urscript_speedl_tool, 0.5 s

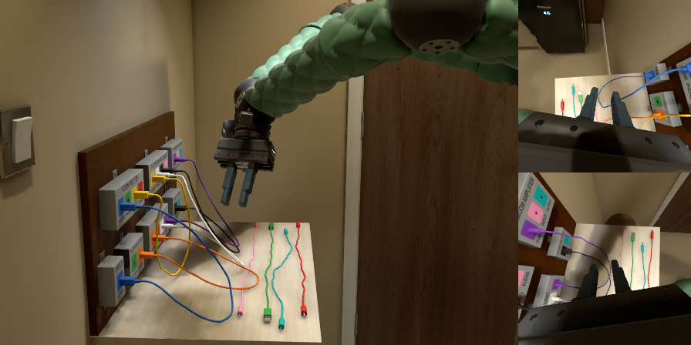R -48 261 1441, -16 80 58, 96 0 27, 25. L -48 269 1058, -21 80 -56, -94 0 35, 25. Base. Camera 1300, 0 20 98, 100 0 0

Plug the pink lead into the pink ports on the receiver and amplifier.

speedl(in_tool([0.111, 0.110, 0.168, -0.36, -0.01, 0.48]), a=5) # right
rq_move(204) # right
speedl(in_tool([-0.119, 0.016, -0.023, 0.33, 0.00, -0.43]), a=5) # left
rq_move(204) # left
set_base([0.000, 0.000, 0.000])
